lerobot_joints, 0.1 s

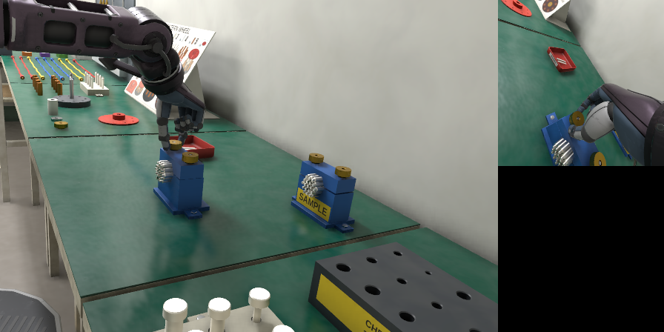R joints 94 59 -95 92 108 -54 -27, 535 -207 98, 0 0 -100, 57 82 0, 14, tips 13 20 104, 13 58 105, 5 36 62, -8 34 55, -18 33 50. Torso joints 564. Base. Camera 576 -932 312, 12 94 -32, 99 -9 11
{"j1.pos": 94.0, "j2.pos": 58.6, "j3.pos": -95.3, "j4.pos": 92.0, "j5.pos": 107.7, "j6.pos": -54.3, "j7.pos": -27.1, "grip.pos": 18, "thumb_x.pos": 12.8, "thumb_y.pos": 20.3, "thumb_z.pos": 104.2, "index_x.pos": 13.2, "index_y.pos": 58.1, "index_z.pos": 105.1, "middle_x.pos": 5.0, "middle_y.pos": 36.4, "middle_z.pos": 62.1, "ring_x.pos": -8.2, "ring_y.pos": 33.9, "ring_z.pos": 55.3, "little_x.pos": -18.2, "little_y.pos": 33.1, "little_z.pos": 49.8, "t1.pos": 563.6, "forward.pos": 0.0, "left.pos": 0.0, "turn_left.pos": 0.0}

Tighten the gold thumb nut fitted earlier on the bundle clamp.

{"j1.pos": 94.0, "j2.pos": 58.5, "j3.pos": -95.3, "j4.pos": 92.0, "j5.pos": 107.7, "j6.pos": -54.3, "j7.pos": -27.1, "grip.pos": 0, "thumb_x.pos": 13.2, "thumb_y.pos": 29.4, "thumb_z.pos": 102.4, "index_x.pos": 13.6, "index_y.pos": 48.9, "index_z.pos": 103.4, "middle_x.pos": 5.5, "middle_y.pos": 36.2, "middle_z.pos": 62.0, "ring_x.pos": -8.2, "ring_y.pos": 33.8, "ring_z.pos": 54.6, "little_x.pos": -17.9, "little_y.pos": 33.2, "little_z.pos": 49.2, "t1.pos": 563.7, "forward.pos": -0.1, "left.pos": 0.0, "turn_left.pos": 0.0}
